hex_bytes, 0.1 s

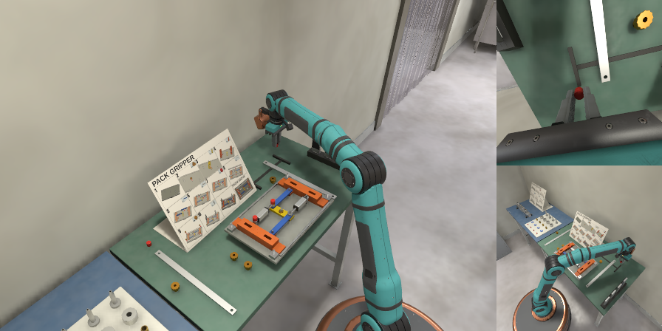R 109 1040 1436, 0 100 0, -64 0 -77, 17. Base. Camera 1130, -1 63 77, 100 2 0

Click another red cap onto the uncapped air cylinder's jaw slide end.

8EF8AC7D2800800800EF1800800800
